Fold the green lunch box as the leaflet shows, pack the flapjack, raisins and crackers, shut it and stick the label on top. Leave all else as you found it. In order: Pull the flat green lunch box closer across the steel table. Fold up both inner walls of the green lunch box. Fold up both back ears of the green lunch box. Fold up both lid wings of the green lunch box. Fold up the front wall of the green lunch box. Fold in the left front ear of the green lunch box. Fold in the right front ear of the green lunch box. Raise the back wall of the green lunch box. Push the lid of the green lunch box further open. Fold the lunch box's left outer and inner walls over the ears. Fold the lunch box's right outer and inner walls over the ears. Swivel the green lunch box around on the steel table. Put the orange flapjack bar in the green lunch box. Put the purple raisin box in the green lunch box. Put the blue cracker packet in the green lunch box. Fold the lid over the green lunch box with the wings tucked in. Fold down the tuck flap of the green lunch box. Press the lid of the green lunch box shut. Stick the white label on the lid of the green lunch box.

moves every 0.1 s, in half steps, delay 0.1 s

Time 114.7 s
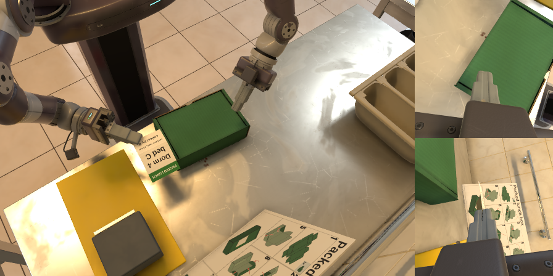C561 R465659341594507468505400491000e412593331 L523662364461579453423500564000e524557418

R548500572
R534502545
R526502533501500498500
R525504532503500499500
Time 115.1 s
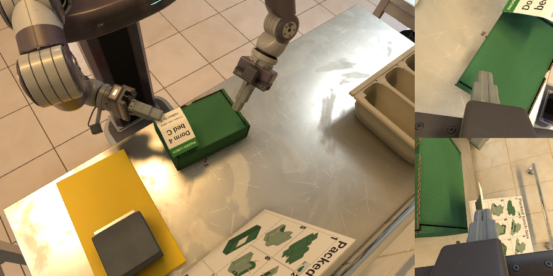C561 R476659356594510467507401489000e437599338 L523662364461579452423500564000e524557418

R525504532
R531506537500502500500e537464622 Le496506503
R544518548e553476639
R544518548e559490617
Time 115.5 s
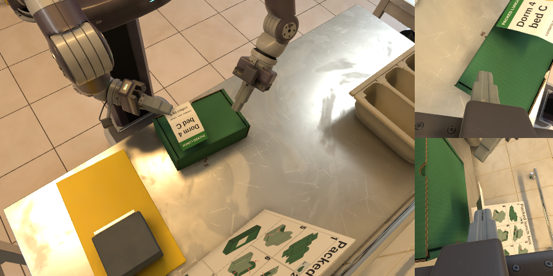C561 R482661361594509468506401489000e448596353 L523662364461579453423500564000e524557417

R525510527502502501500
hold
hold
R496500500
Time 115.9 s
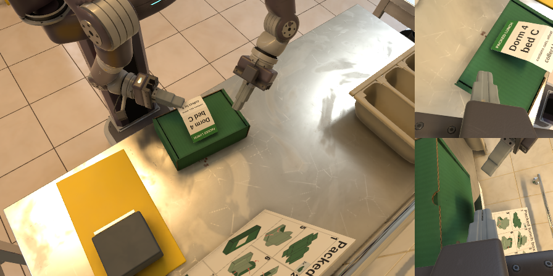C561 R488663368594510467506401488000e456596368 L523662365461579452423500564000e523557418

hold
hold
R496506503 L466500468500508500500
R494516504e489512499 L435506433500514500500
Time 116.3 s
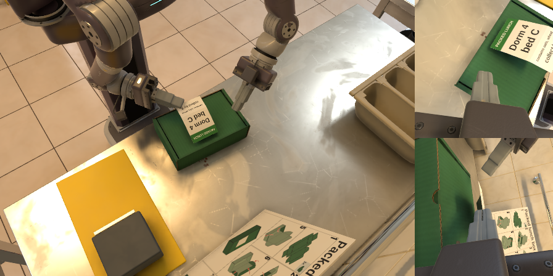C561 R488663368594510467506401488000e456596369 L523662364461579452423500564000e523557418

R493524501500498500500e485518504 L418516421500518500500e460524441
R495528502e484520506 L418524432500518500500e481516462
R496530503e487524509 L429534459498516499500e480516468
R497532505 L447544486500512500500
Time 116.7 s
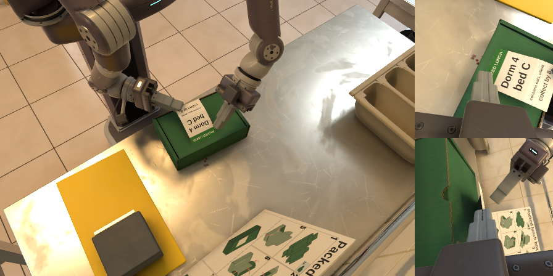C561 R487668368594510467506401488000e453600369 L508665350455579458431500573000e516562407

R498518504 L471534500
Re496502505 L490522502
L497512501
L499508502
